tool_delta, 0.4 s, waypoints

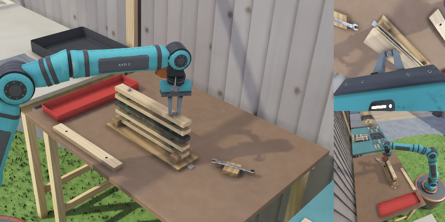R 54 842 1417, 0 100 0, -99 0 -17, 21. Camera 1052, 2 51 86, 100 -3 0

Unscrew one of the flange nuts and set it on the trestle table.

R500499501500500614500
